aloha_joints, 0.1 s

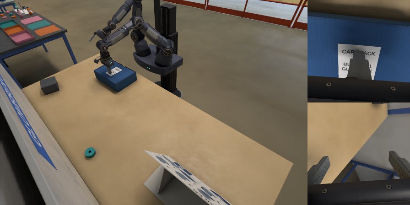R joints -98 24 -112 129 13 1 -99, 463 -303 988, 78 -23 -58, 55 -17 82, 110. L joints -44 57 -45 63 18 76 12, 563 37 897, -1 0 -100, 6 -100 0, 0. Torso joints 407. Base. Camera 1077 1152 1675, -46 -54 -70, -72 69 -6
[-0.766, 0.994, -0.793, 1.103, 0.313, 1.326, 0.203, 0.00, -1.713, 0.420, -1.952, 2.247, 0.223, 0.011, -1.731, 1.00, 0.407, 0.000, 0.000, 0.000]

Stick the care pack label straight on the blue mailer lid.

[-0.761, 0.997, -0.791, 1.099, 0.313, 1.325, 0.202, 0.00, -1.712, 0.421, -1.952, 2.246, 0.223, 0.012, -1.731, 1.00, 0.407, 0.000, 0.000, 0.000]
